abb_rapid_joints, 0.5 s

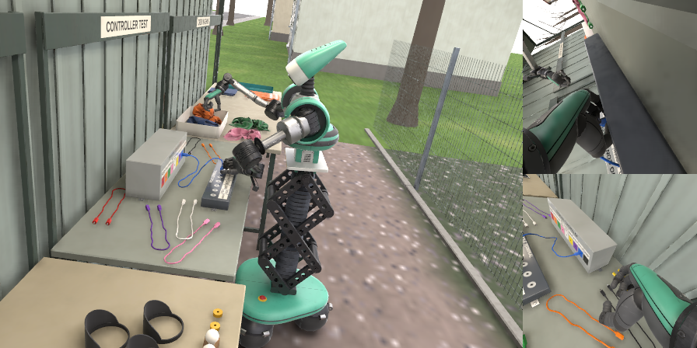R joints 36 57 -2 82 87 -91 -21, 488 -409 1071, -15 26 -96, 87 49 0, 14, tips 18 26 107, 17 67 107, 6 43 74, -10 40 66, -22 40 59. L joints 67 31 -125 118 -46 -69 35, 384 -20 878, 96 6 -26, -7 100 -3, 1, tips 15 -36 105, 18 -59 108, 7 -45 63, -10 -43 56, -22 -42 51. Torso joints 317. Base. Camera 237 1923 1646, -3 -93 -36, -99 -2 13
T_ROB_R: MoveAbsJ [35.9,57.4,-2.2,82.2,87.3,-91.5,-21.4], vmax, fine, tool0;
T_ROB_R: g_MoveTo 14.3;
T_ROB_R: Set_thumb [17.6,26.2,106.7];
T_ROB_R: Set_index [17.5,67.5,107.5];
T_ROB_R: Set_middle [6.3,43.4,74.5];
T_ROB_R: Set_ring [-10.0,40.0,66.2];
T_ROB_R: Set_little [-21.6,39.6,59.4];
T_ROB_L: MoveAbsJ [66.6,31.3,-125.2,117.6,-46.3,-69.1,35.4], vmax, fine, tool0;
T_ROB_L: g_MoveTo 0.7;
T_ROB_L: Set_thumb [15.5,-36.2,104.5];
T_ROB_L: Set_index [18.2,-58.6,108.1];
T_ROB_L: Set_middle [6.5,-45.4,62.9];
T_ROB_L: Set_ring [-9.8,-43.2,56.0];
T_ROB_L: Set_little [-21.7,-41.9,51.2];
Set_torso [317.1];
Set_base [0.0,0.0,0.0];

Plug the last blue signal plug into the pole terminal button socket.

T_ROB_R: MoveAbsJ [36.0,57.3,-2.2,82.1,87.3,-91.5,-21.5], vmax, fine, tool0;
T_ROB_R: g_MoveTo 14.4;
T_ROB_R: Set_thumb [17.6,26.1,106.7];
T_ROB_R: Set_index [17.1,66.7,107.8];
T_ROB_R: Set_middle [6.0,43.6,75.0];
T_ROB_R: Set_ring [-10.0,40.1,66.5];
T_ROB_R: Set_little [-21.4,39.6,59.5];
T_ROB_L: MoveAbsJ [67.1,31.3,-124.6,118.6,-44.5,-69.0,33.7], vmax, fine, tool0;
T_ROB_L: g_MoveTo 4.0;
T_ROB_L: Set_thumb [15.5,-32.9,105.4];
T_ROB_L: Set_index [18.2,-59.6,108.4];
T_ROB_L: Set_middle [6.5,-45.4,62.8];
T_ROB_L: Set_ring [-9.9,-43.3,55.6];
T_ROB_L: Set_little [-21.4,-41.3,52.2];
Set_base [0.0,0.1,0.0];
